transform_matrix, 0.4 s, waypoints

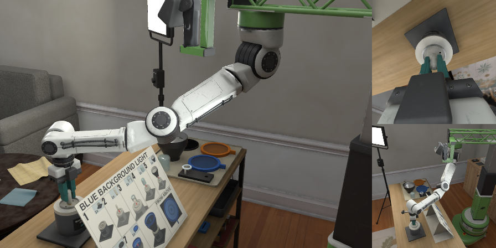R 713 502 943, 0 -1 -100, -11 99 -1, 19. Base. Camera -286 984 1608, 64 -68 -36, -72 -69 1
matrix: -0.994 -0.108 -0.002 0.713 -0.108 0.994 -0.005 0.502 0.002 -0.005 -1.000 0.943; gripper: 0.019
base: 0.000 0.000 0.000

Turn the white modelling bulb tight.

matrix: -0.976 0.218 -0.003 0.713 0.218 0.976 0.002 0.502 0.004 0.001 -1.000 0.943; gripper: 0.015
